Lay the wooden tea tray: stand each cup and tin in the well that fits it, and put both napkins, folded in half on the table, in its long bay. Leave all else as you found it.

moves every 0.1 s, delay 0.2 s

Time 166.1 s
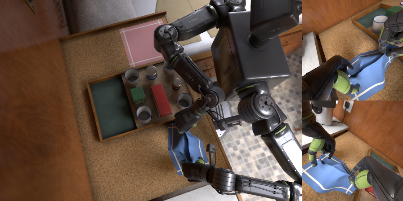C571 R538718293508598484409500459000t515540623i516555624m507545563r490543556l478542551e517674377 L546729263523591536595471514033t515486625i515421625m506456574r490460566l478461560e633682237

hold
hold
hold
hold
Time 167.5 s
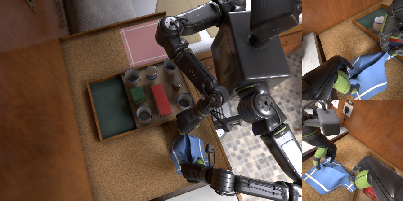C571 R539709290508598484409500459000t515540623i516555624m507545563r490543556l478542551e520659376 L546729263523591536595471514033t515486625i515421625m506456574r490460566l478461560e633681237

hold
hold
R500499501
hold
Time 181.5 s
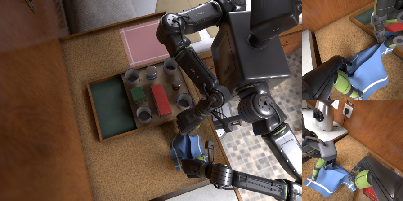C571 R540708290508598484409500459000t515540623i516555624m507545563r490543556l478542551e520657375 L548736267522591536595471514059t515504625i515403626m506456574r490460566l478461560e634681238

hold
Li499499500
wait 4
Li500499499
hold
hold
L500500501i499499500
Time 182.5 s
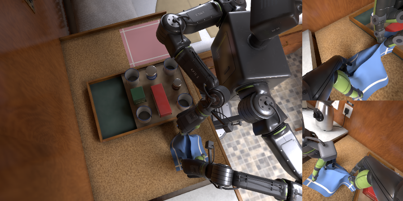C571 R540708290508598484409501459000t515540623i516555624m507545563r490543556l478542551e520657375 L548736267522591536595471514060t515504625i515403625m506456574r490460566l478461560e634681238

hold
hold
hold
hold
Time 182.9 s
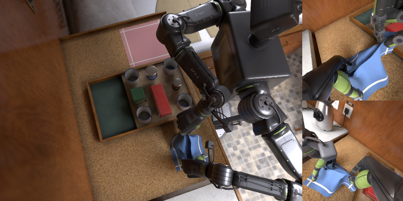C571 R540708290508598484409500459000t515540623i516555624m507545563r490543556l478542551e520657375 L548736267522591536595471514060t515504625i515403625m506456574r490460566l478461560e634681238

hold
hold
Li499498499
hold
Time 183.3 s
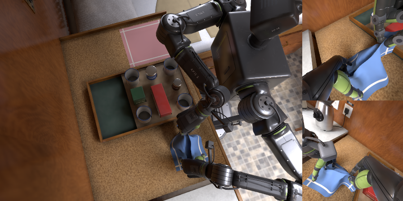C571 R540708290508598484409500459000t515540623i516555624m507545563r490543556l478542551e520657375 L548736267522591536595471514060t515504625i515403625m506456574r490460566l478461560e634681238

hold
hold
Li500498500
hold
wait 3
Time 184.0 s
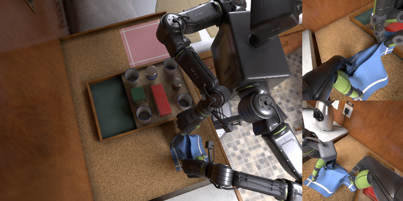C571 R540708290508598484409500459000t515540623i516555624m507545563r490543556l478542551e520657375 L548736267522591536595471514060t515504625i515403625m506456574r490460566l478461560e634681238

hold
hold
hold
hold
hold
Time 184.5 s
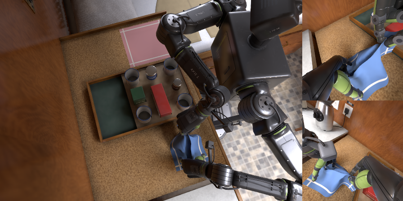C571 R540708290508598484409500459000t515540623i516555624m507545563r490543556l478542551e520657375 L548736267522591536595471514060t515504625i515403625m506456574r490460566l478461560e634681238

hold
Li499499500
hold
hold
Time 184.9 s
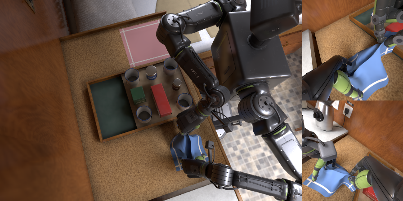C571 R540708290508598484409500459000t515540623i516555624m507545563r490543556l478542551e520657375 L548736267522591536595471514060t515504625i515403626m506456574r490460566l478461560e634681238

Li499498499
hold
hold
hold
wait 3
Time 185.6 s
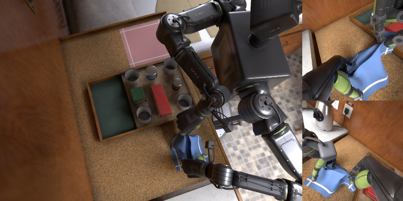C571 R540708290508598484409500459000t515540623i516555624m507545563r490543556l478542551e520657375 L548736267522591536595471514060t515504625i515403625m506456574r490460566l478461560e634681238

hold
L501500501
L504501502
L507501503
L509501504e509505506
L510501504i499504501e510503506
L511501504i500506502e510500506
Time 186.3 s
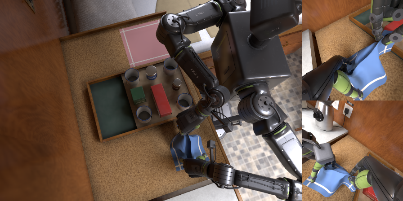C571 R540708290508598484409501459000t515540623i516555624m507545563r490543556l478542551e520657375 L550736268522591535595472514063t515504625i515397624m506456574r490460566l478461560e637682240

L511500504i500508502e510500506
L510500505i500509502
L506501504i500509502
L503501502
